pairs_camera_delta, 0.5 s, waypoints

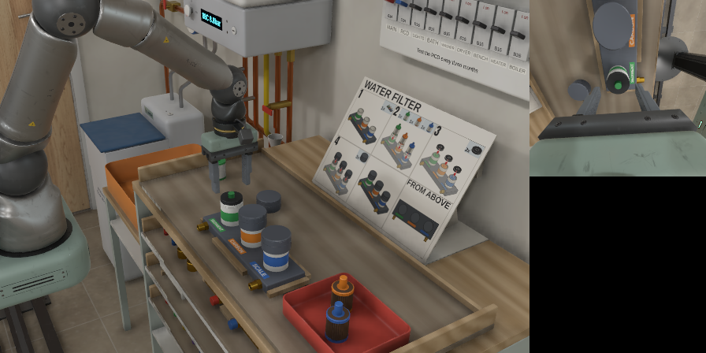R -73 13 1301, 0 88 47, -86 24 -44, 63. Camera 752, 0 -88 -47

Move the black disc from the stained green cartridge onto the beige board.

position x=+0 y=+20 z=+9 rotation rx=+0.1 ry=-0.1 rz=+0.1
